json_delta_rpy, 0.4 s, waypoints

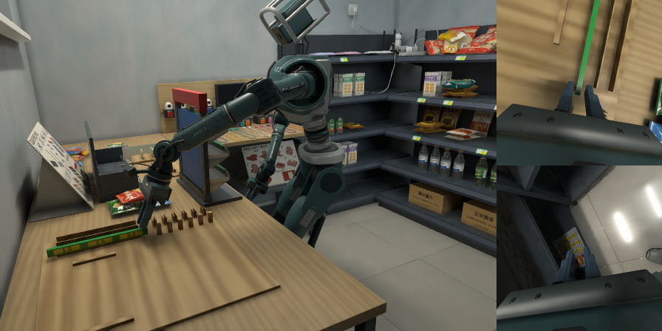R 260 -304 557, 52 -15 -84, -85 -15 -50, 17. L 541 579 853, 38 19 -90, 45 -89 0, 22. Base. Camera 230 1482 1274, 1 -96 -28, -100 0 -4

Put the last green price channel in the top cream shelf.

{"right": {"position": {"x": 0.1, "y": 0.1, "z": 0.1}}, "left": {"position": {"x": 0.6, "y": 0.0, "z": -16.4}, "rotation": {"roll": -0.1, "pitch": -0.3, "yaw": 0.0}}}
